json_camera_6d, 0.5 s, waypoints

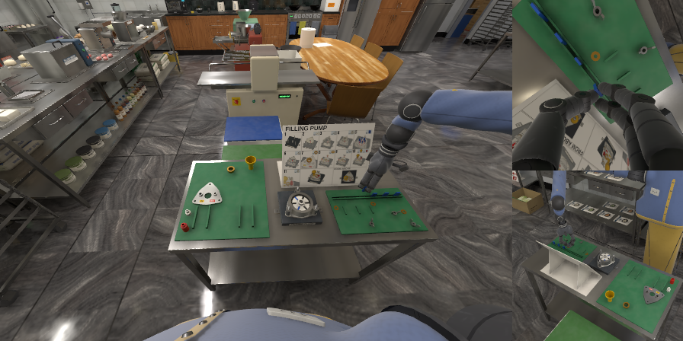R 478 64 794, -3 73 68, -62 52 -59, 0, tips 0 -9 176, 15 10 178, -15 6 176. Base. Camera 724, -1 -68 -73
{"arm": {"position": [0.478, 0.064, 0.794], "rotation": [0.787, 0.435, -0.438, -0.617, 0.524, -0.587], "gripper": 0.000, "thumb": [0.000, -0.009, 0.176], "index": [0.015, 0.010, 0.178], "middle": [-0.015, 0.006, 0.176]}, "base": [0.000, 0.000, 0.000]}

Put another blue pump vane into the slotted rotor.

{"arm": {"position": [0.391, 0.054, 0.738], "rotation": [0.999, 0.016, -0.045, -0.044, 0.701, -0.712], "gripper": 0.000, "thumb": [0.000, -0.006, 0.174], "index": [0.015, 0.005, 0.176], "middle": [-0.015, 0.006, 0.176]}, "base": [0.000, 0.000, 0.000]}
